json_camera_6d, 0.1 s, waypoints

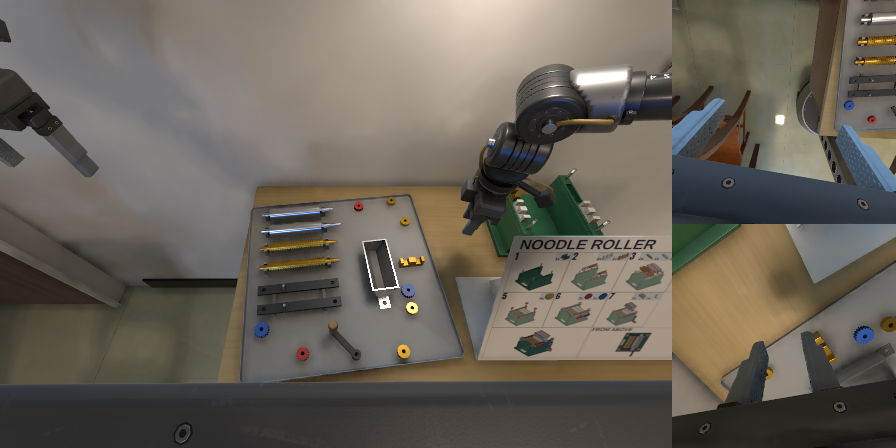R 294 -4 627, 1 56 83, -29 79 -54, 34. L -402 -87 395, 0 57 82, 99 14 -10, 110. Base. Head 0 56. Camera 672, 0 -57 -82
{"right": {"position": [0.294, -0.004, 0.627], "rotation": [0.956, 0.237, -0.173, -0.293, 0.791, -0.537], "gripper": 0.034}, "left": {"position": [-0.402, -0.087, 0.395], "rotation": [0.167, -0.813, 0.558, 0.986, 0.137, -0.096], "gripper": 0.110}, "base": [0.000, 0.000, 0.000], "head": [-0.006, 0.970]}

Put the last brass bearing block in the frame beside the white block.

{"right": {"position": [0.236, 0.027, 0.646], "rotation": [0.998, 0.052, -0.035, -0.063, 0.826, -0.561], "gripper": 0.034}, "left": {"position": [-0.403, -0.087, 0.395], "rotation": [0.168, -0.813, 0.557, 0.986, 0.137, -0.096], "gripper": 0.110}, "base": [0.000, 0.000, 0.000], "head": [-0.006, 0.970]}
